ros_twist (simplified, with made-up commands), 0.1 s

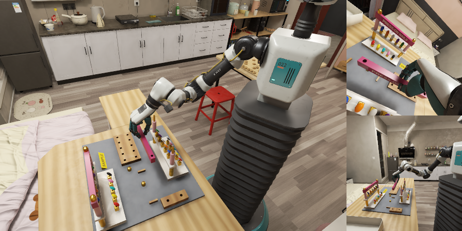R 462 -424 193, 2 1 -100, 85 -53 1, 13, tips 15 31 124, 24 59 126, 7 60 125, -9 41 57, -21 39 53. Base. Camera 929 23 801, -67 -42 -62, -56 83 5

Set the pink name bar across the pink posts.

twist: {linear: {x: -0.163, y: 0.132, z: 0.175}, angular: {x: 0.04, y: 0.01, z: 0.04}}
gripper: {position: 0.000}
thumb: {thumb_x: 0.000, thumb_y: 0.000, thumb_z: 0.000}
index: {index_x: 0.000, index_y: 0.000, index_z: 0.000}
middle: {middle_x: 0.000, middle_y: 0.000, middle_z: 0.000}
ring: {ring_x: 0.000, ring_y: 0.000, ring_z: 0.000}
little: {little_x: 0.000, little_y: 0.000, little_z: 0.000}
cmd_vel: {linear: {x: 0.000, y: 0.000}, angular: {z: 0.00}}
